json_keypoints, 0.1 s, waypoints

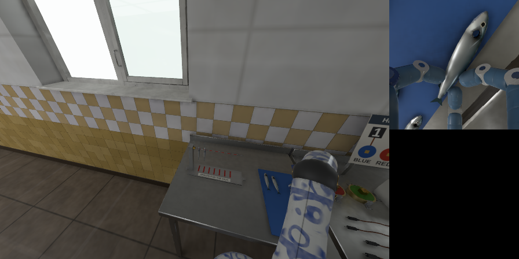R 565 -279 897, 0 0 -100, 1 -100 0, 18, tips 0 -20 132, 12 9 131, -13 9 130. Base. Camera 27 173 1578, 81 21 -54, 25 -97 0
{"arm": {"points": [564.5, -278.9, 1017.1, 564.8, -260.0, 897.1, 565.2, -297.5, 897.1], "thumb": [0.0, -20.0, 131.5], "index": [12.0, 8.9, 131.0], "middle": [-12.7, 8.7, 130.4]}, "base": [0.0, 0.0, 0.000]}

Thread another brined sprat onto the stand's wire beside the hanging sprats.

{"arm": {"points": [564.9, -279.3, 1044.9, 565.0, -266.8, 924.9, 565.5, -290.4, 924.8], "thumb": [0.0, -15.1, 129.3], "index": [10.1, 3.9, 128.8], "middle": [-10.7, 4.7, 129.2]}, "base": [0.3, 0.0, 0.001]}
